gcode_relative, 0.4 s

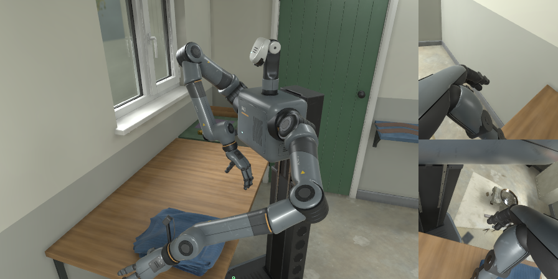R 193 9 228, 10 -18 -98, -47 86 -21, 96, tips 17 -13 122, 29 106 123, 6 107 125, -18 107 121. L 674 240 163, 22 -75 -63, -91 -39 15, 96, tips 17 13 122, 29 -106 123, 6 -107 125, -18 -107 121. Base. Camera 710 961 895, -34 -85 -41, -92 39 -3

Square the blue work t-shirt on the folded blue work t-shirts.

T1 G91 G1 X0.3 Y-0.3 Z-0.1
T2 G91 G1 X2.9 Y-56.5 Z-43.3 A9.0 B20.7 C1.8 S96.0
